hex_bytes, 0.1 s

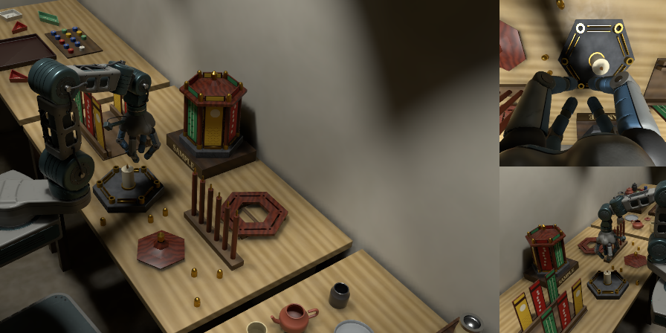R -271 1083 1472, 0 100 0, 16 0 99, 31, tips 0 -25 157, 25 0 157, 0 25 157, -26 0 157. Base. Camera 1269, 5 60 80, 100 -8 0

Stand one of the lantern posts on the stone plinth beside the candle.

7057B7795800800800E0680079D81E88780083A80088A83D77980083A800800800
